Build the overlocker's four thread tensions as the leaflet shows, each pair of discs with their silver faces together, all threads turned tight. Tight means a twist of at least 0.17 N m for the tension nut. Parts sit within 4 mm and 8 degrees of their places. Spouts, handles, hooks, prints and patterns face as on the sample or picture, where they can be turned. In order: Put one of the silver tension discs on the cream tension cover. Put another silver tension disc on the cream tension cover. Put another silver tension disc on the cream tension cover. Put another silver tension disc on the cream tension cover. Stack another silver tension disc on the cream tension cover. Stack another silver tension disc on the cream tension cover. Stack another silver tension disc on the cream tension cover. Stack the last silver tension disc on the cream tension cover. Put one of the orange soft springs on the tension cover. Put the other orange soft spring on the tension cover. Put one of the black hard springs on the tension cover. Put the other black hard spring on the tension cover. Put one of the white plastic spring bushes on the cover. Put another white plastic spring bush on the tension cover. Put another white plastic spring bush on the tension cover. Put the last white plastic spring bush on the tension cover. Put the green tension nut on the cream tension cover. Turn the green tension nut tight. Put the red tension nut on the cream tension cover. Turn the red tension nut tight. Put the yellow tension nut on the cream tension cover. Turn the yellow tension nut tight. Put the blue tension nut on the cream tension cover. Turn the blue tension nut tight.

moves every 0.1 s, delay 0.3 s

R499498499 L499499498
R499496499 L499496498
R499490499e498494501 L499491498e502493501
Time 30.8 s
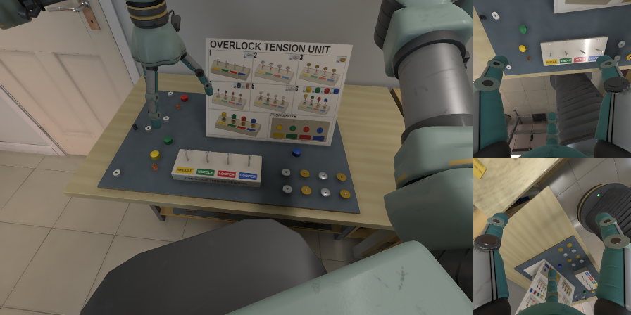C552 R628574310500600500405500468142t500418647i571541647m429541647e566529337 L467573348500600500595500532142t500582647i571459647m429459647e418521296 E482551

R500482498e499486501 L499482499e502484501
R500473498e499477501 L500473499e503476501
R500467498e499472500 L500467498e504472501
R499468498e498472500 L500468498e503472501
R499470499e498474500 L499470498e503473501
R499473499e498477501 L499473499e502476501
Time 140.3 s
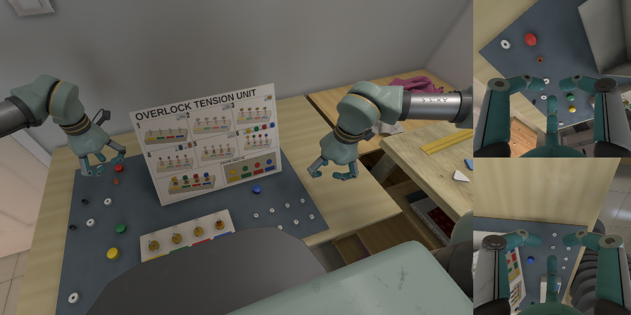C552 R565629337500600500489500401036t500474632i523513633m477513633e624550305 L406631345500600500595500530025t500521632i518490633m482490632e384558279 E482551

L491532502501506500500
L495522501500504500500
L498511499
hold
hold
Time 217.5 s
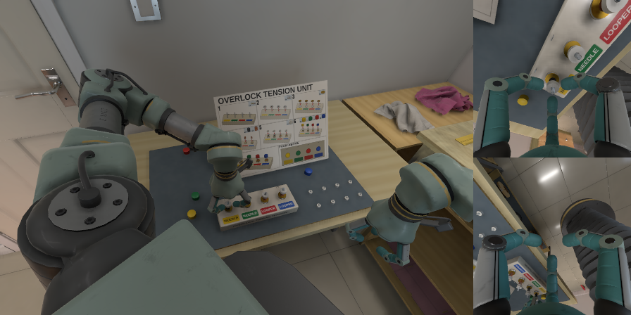C547 R582631302500600500436500423036t500474632i523513633m477513633e616555243 L495646338500600500597500475030t500524633i520489632m480489632e430561352 E547546

L465472521500458500500
L458483526500455500500
L457493526500458501500
L462497523500464501500
L472498517500475501500
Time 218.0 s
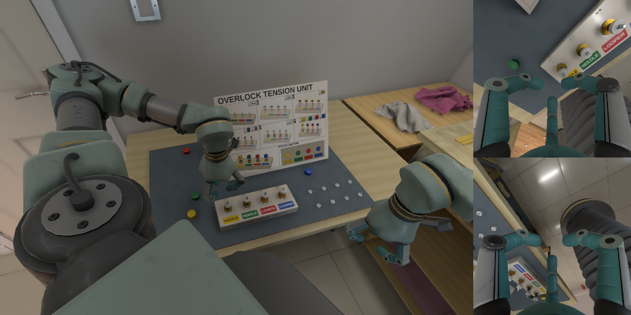C547 R582631302500600500436500423036t500474632i523513633m477513633e616555243 L488632343501600500600499508030t500524633i520489632m480489632e419556347 E547546

L482498511500485500500
L491498505
hold
L499499499
hold
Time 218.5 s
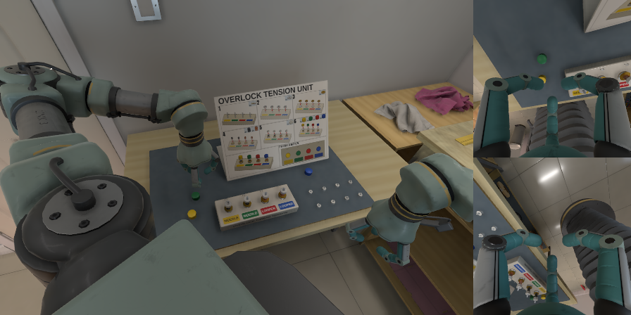C547 R582631302500600500436500423036t500474632i523513633m477513633e617555243 L472631353500600500583500555030t500524633i520489632m480489632e406553337 E547546

hold
Lt500502502i503498503m498498503
Lt500514510i513492511m487492511
Lt500531515i531482516m469482516
Lt500549511i543475511m456475511
Lt500539504i538478503m462478503
Lt500527498
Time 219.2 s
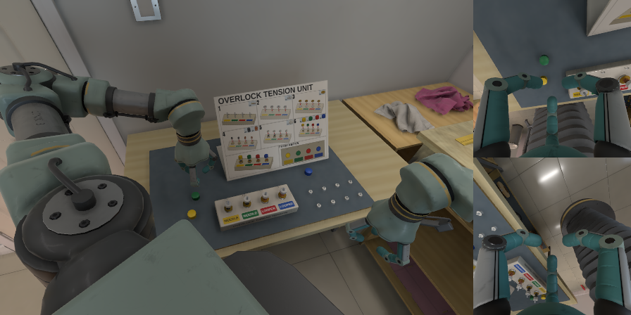C547 R582631302500600500436500423036t500474632i523513633m477513633e617555243 L472631353500600500583500556047t500532640i528484640m473484640e406553336 E547546

hold
hold
hold
L498501499500493500500t500488500i493504500m507504500
L497504499500487500500t500487500i490506499m510506500
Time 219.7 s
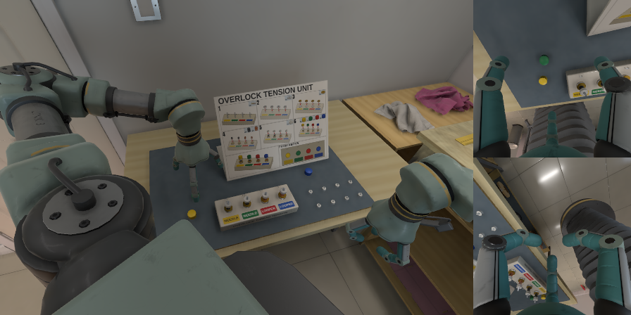C547 R582631302500600500436500423036t500474632i523513633m477513633e617555243 L472631353500600500583500556142t500580647i570459647m430460647e406553337 E547546

L495507500500481500500t500489500i491505499m510506500
L495509500501479500500t500493499i492505499m509505499
L494509500501478500500t500495500i490506500m509505500
L494510499500478500500t500495500i490506500m510506500
L495509499500478500500t500495500i490506500m510506500
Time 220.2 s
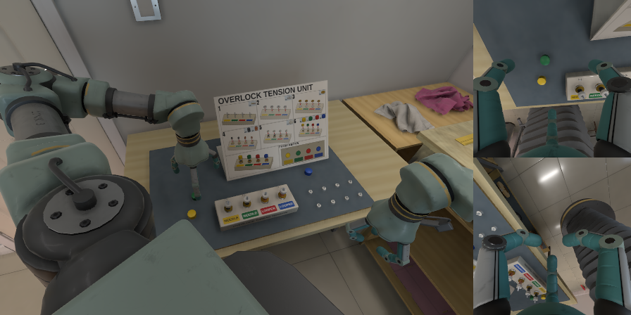C547 R582631302500600500436500423036t500474632i523513633m477513633e617555243 L471632353500600500575500566124t500569647i561465647m439465647e406553336 E547546

L496509499500478500500t500493500i490506500m510506500
L496509499500478500500t500492500i490506500m510506500
L496510500500478500500t500492500i490506500m510506500
L496510500500478500500t500492500i490506500m510506500
L497510499500478500500t500492500i490506500m511506500
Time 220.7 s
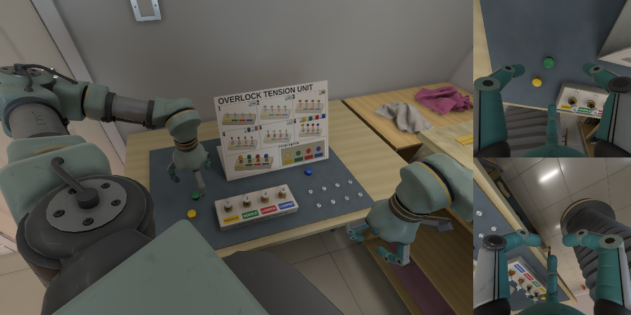C547 R582631302500600500436500423036t500474632i523513633m477513633e617555243 L469637353500600500549500587096t500560647i547473647m453473647e405553336 E547546

L497510499500478500500t500492500i489506500m511506500
L498510499500478500500t500488500i489506500m511506500
L498510499501478501500t500488500i494503500m505503500
L498510499501479500500t500488500i495503500m505503500
L498510499500479500500t500488500i497502500
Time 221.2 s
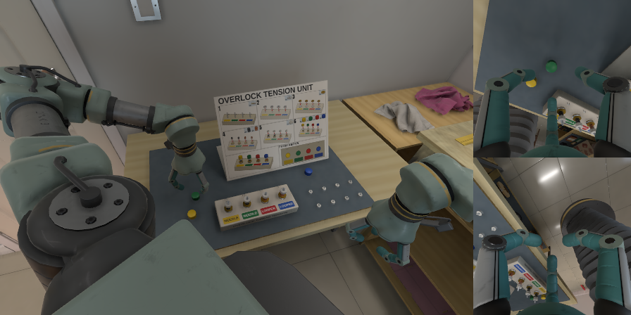C547 R582631302500600500436500423036t500474632i523513633m477513633e617555243 L467642354500600500517500599064t500548647i532482647m469482647e406554336 E547546

L499510499500479500500t500498500i495503499m505503499
L499510499500482500500t500495498i491505497m509505497
L499509499500487500500t500498500i499501500m501501500
L499506498500492500500t500494499i497502499m503502499
Lt500499501i504498502m495497502
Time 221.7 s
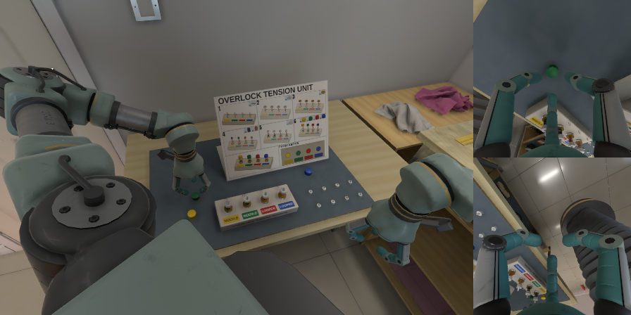C547 R582631302500600500436500423036t500474632i523513633m477513633e617555243 L466648354500600500481500598039t500532647i523487646m478487646e407555338 E547546

Lt500499501m496498501
hold
L500498499i502499500
hold
hold
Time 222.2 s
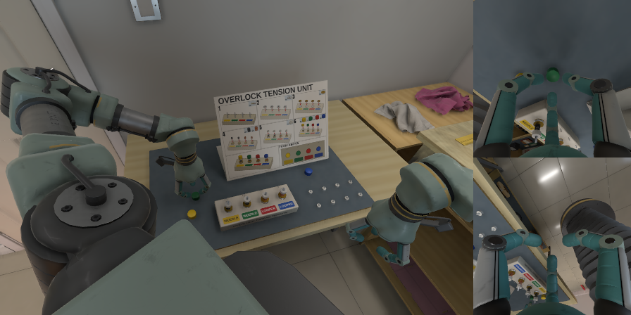C547 R582631302500600500436500423036t500474632i523513633m477513633e617555243 L466651354500600500471500596036t500528647i522488647m478488647e408555338 E547546

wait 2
L500503499
L500508500
L499515500
L499518500t500495500i496502500m504502500
L499516499t500494500m505502500
L500511499t500494500i496502500m505502500
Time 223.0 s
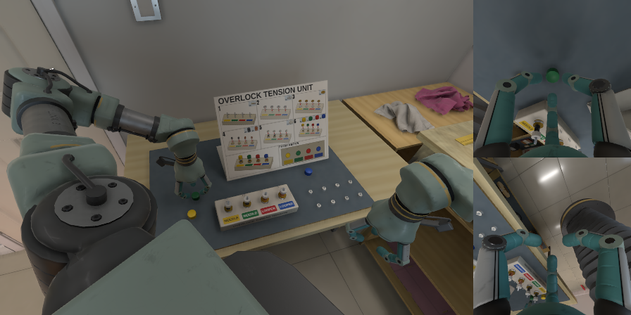C547 R582631302500600500436500423036t500474632i523513633m477513633e617555243 L466652354500600500471500596038t500527647i523487647m477487647e408555339 E547546

L500505499t500494500i495503500m505503500
Lt500494500m505503500
Li495503500m502502500
Lt500496497i495503497m505503497
Lt500492495i490506494m511506494
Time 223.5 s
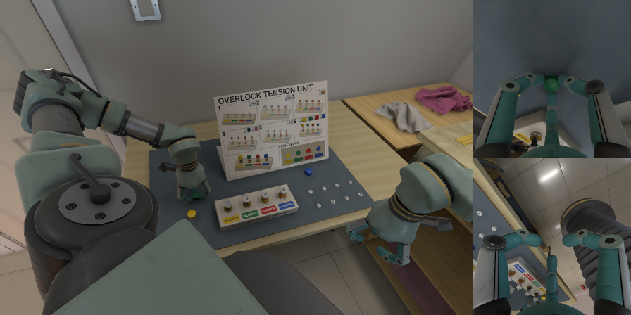C547 R582631302500600500436500423036t500474632i523513633m477513633e617555243 L466658354500600500471500596025t500519647i519489647m482489647e411557341 E547546

Lt500488494i486508492m515509492
Lt500489495
hold
hold
L500495498m514508493
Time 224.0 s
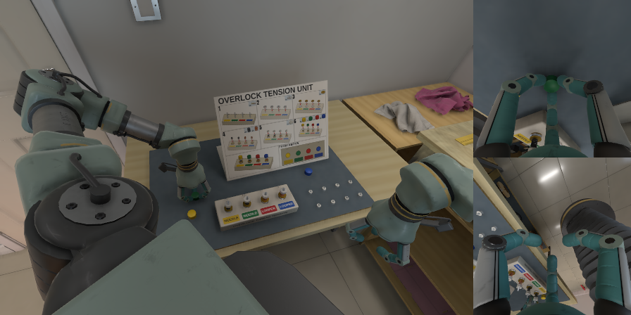C547 R582631302500600500436500423036t500474632i523513633m477513633e617555243 L466658354500600500471500596022t500518646i517490646m483490646e411557341 E547546

L500491498
L501481499500497500500
L502472498500492500500
L508460497500481500500
L516452494500472500500
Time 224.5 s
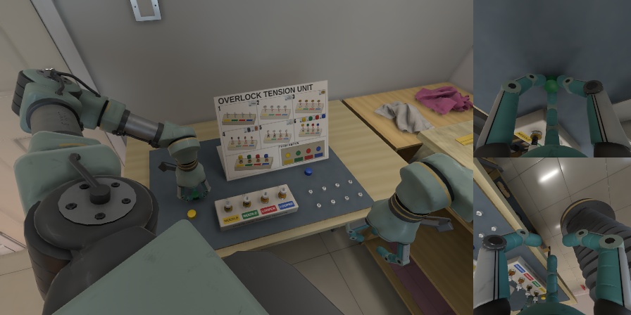C547 R582631302500600500436500423036t500474632i523513633m477513633e617555243 L466657354500600500471500596022t500518646i517490646m483490646e411557340 E547546

L528451491500465500500
L539457488500463500500
L550470485500462500500
L556482483500462500500
L559492482500462500500
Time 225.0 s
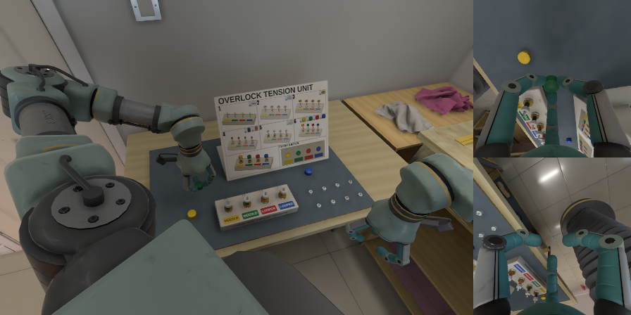C547 R582631302500600500436500423036t500474632i523513633m477513633e617555243 L475637352500600500435500576022t500518646i517490646m483490646e410554340 E547546

L559498482500462500500e561512532
L555503483500464500500e559513527
L549506485500468500500
L534508489500477500500
L521509492500486500500
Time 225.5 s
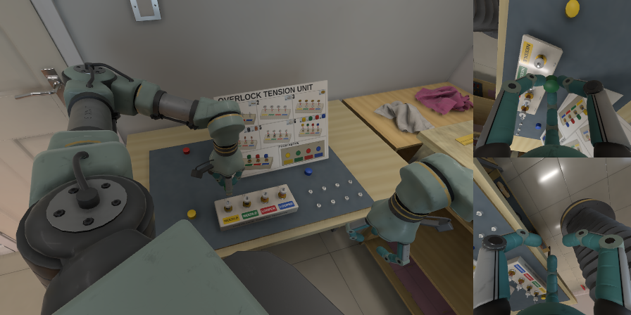C547 R582631302500600500436500423036t500474632i523513633m477513633e617555243 L500633345500600500404500528022t500518646i517490646m483490646e432559353 E547546

L508506496
L503502498500498499500
hold
hold
Lm515507492
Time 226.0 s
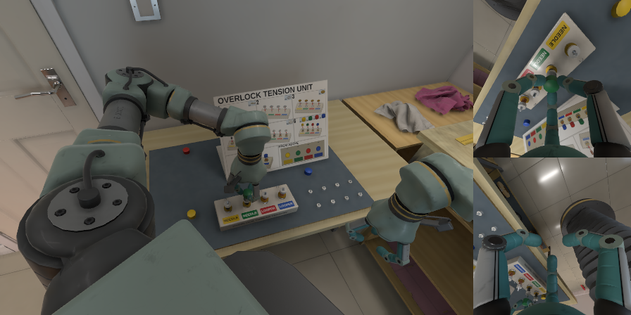C547 R582631302500600500436500423036t500474632i523513633m477513633e616555243 L509637342499600500400499507022t500518646i517490646m483490646e442564356 E547546

hold
hold
hold
hold
L499500498
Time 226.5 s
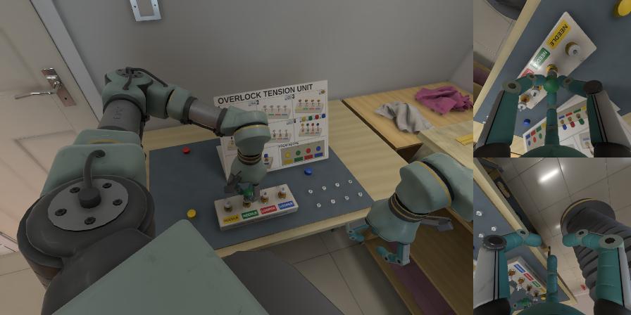C547 R582631302500600500436500423036t500474632i523513633m477513633e616555243 L509637342500600500400500507022t500518646i517490646m484490646e442564356 E547546

L499501498
L500502499
L500503499
L500504499
L500504498
L500504498
L500505498
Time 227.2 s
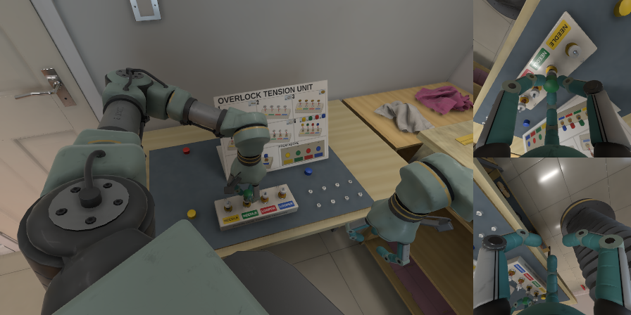C547 R582631302500600500436500423036t500474632i523513633m477513633e616555243 L509638342500600500400500507022t500518646i517490646m484490646e442564356 E547546

L500505499i486507493m513508493
L500504499
hold
hold
hold
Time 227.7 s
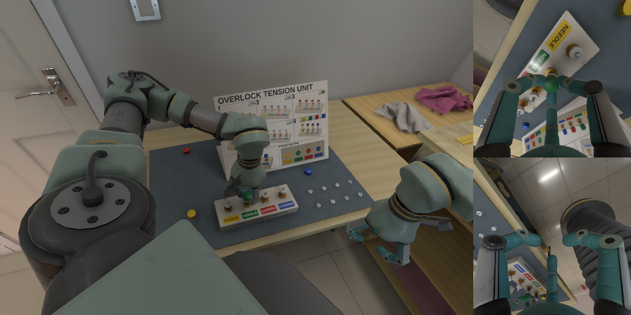C547 R582631302500600500436500423036t500474632i523513633m477513633e616555243 L509641342500600500400500507022t500518646i517490646m484490646e442566356 E547546

L501500499500513500500
L501500499500528500500
L501500499500546500500
L500500499501557500500
L500500499501564500500e507489503
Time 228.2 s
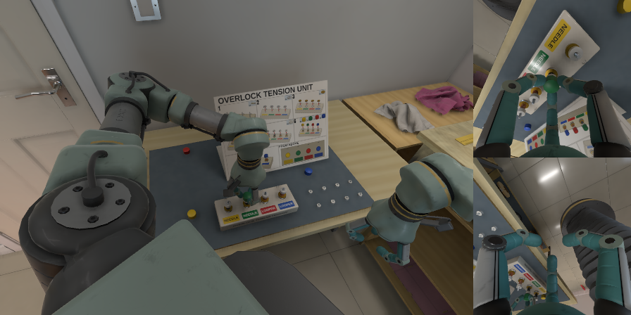C547 R582631302500600500436500423036t500474632i523513633m477513633e617555243 L509641342500600499401500514021t500518646i517490646m484491646e443566356 E547546

L500500499500566500500
L500499499500567500500
L500500499500567500500
L500500498500567500500
L500499498500566500500
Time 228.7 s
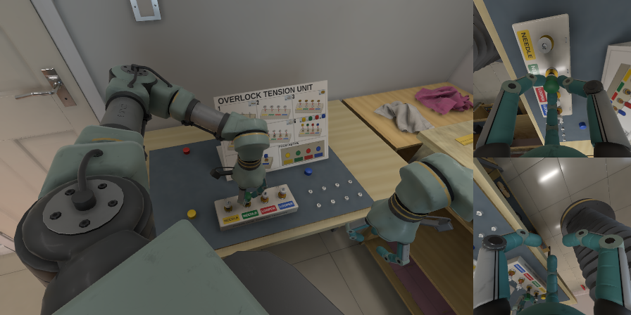C547 R582631302500600500436500423036t500474632i523513633m477513633e616555243 L509642343500600500457500590021t500518646i517490646m484490646e444561357 E547546

L499499498500566500500e506490502
L499499498500567500500
L499499499500567500500
L499500499500566500500
L499500499500566500500e508489502
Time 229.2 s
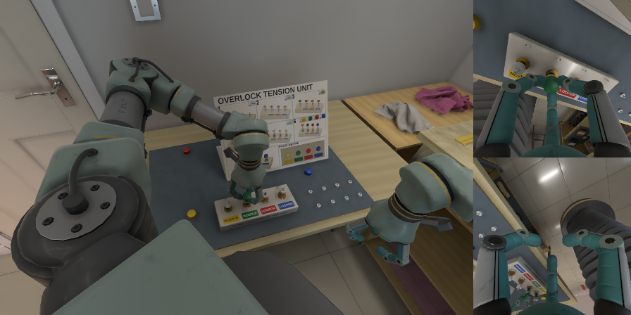C547 R582631302500600500436500423036t500474632i523513633m477513633e616555243 L509642342500600500554500584021t500517646i516490646m483491646e445557358 E547546

L499499499500566500500
L499499499500566500500t500490496i488508494m515506493
L499500499500566500500
L499500499501566500500
L499499500501566500500e505494501
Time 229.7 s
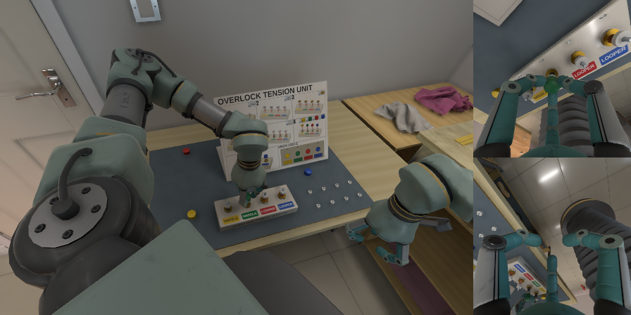C547 R582631303500600500436500423036t500474632i523513633m477513633e616555243 L509642342500600500600500509021t500518646i516490646m483491646e447554359 E547546

L499499500501566500500e502501501
L499500500500566500500
L499499500500566500500e503502500
L499499500500566500500
L500499500501566500500e502501501
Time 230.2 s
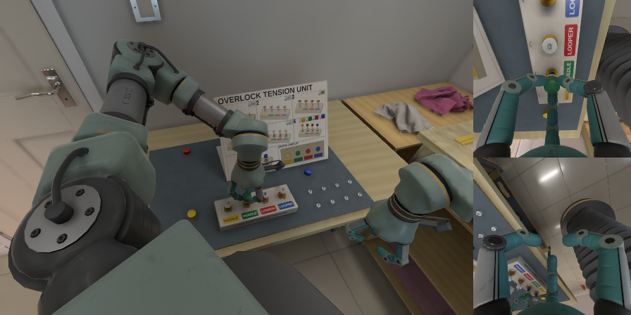C547 R582631303500600500436500423036t500474632i523513633m477513633e616555244 L509642342500600500560500420021t500518647i516491646m483491646e449551359 E547546

L500499500501566500500m514505494
L500499500501566500500e501503501
L500499500500566500500
L500499500500566500500
L500499500500565500500
